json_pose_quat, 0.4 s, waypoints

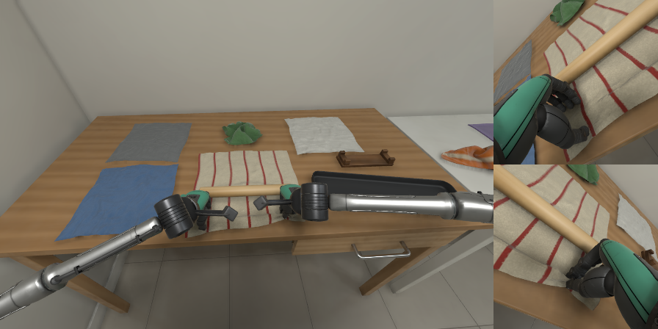R 442 -114 876, 0 -1 -100, 100 3 0, 0, tips 15 39 126, 22 49 125, 8 49 126, -13 47 122, -28 49 109. L 424 122 876, 5 0 -100, -100 -2 -5, 39, tips 15 -20 124, 21 -74 126, 4 -74 125, -12 -74 121, -28 -76 109. Base. Head 0 40. Camera 106 0 1386, 73 0 -68, 0 -100 0
{"right": {"position": [0.442, -0.114, 0.876], "rotation": [0.003, 0.698, 0.716, -0.002], "gripper": 0.000, "thumb": [0.015, 0.039, 0.126], "index": [0.022, 0.049, 0.125], "middle": [0.008, 0.049, 0.126], "ring": [-0.013, 0.047, 0.122], "little": [-0.028, 0.049, 0.109]}, "left": {"position": [0.424, 0.122, 0.876], "rotation": [0.019, -0.713, 0.700, -0.016], "gripper": 0.039, "thumb": [0.015, -0.020, 0.124], "index": [0.021, -0.074, 0.126], "middle": [0.004, -0.074, 0.125], "ring": [-0.012, -0.074, 0.121], "little": [-0.028, -0.076, 0.109]}, "base": [0.000, 0.000, 0.000], "head": [0.000, 0.701]}

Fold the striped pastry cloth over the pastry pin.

{"right": {"position": [0.443, -0.115, 0.873], "rotation": [0.006, 0.695, 0.719, -0.005], "thumb": [0.020, 0.079, 0.105], "index": [0.019, 0.030, 0.117], "middle": [0.005, 0.037, 0.120], "ring": [-0.013, 0.048, 0.122]}, "left": {"position": [0.425, 0.122, 0.872], "rotation": [0.011, -0.713, 0.701, -0.004], "gripper": 0.041, "thumb": [0.015, -0.019, 0.125], "index": [0.021, -0.074, 0.125]}}
